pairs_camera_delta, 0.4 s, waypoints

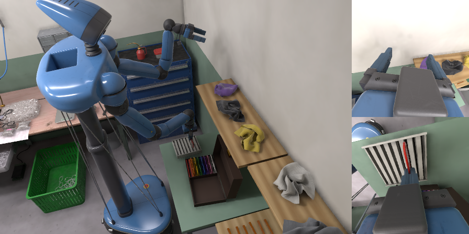R 106 151 1900, 10 75 66, 97 -23 12, 4. L 173 -505 1648, 96 27 12, -9 66 -74, 94. Base. Camera 1463, -9 -75 -66

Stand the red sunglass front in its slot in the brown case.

R: position x=-6 y=+5 z=-45 rotation rx=+0.1 ry=+0.7 rz=+0.7 grip=+1 | L: position x=+0 y=+0 z=+0 | base forward=+0 left=+0 turn_left=+0.0
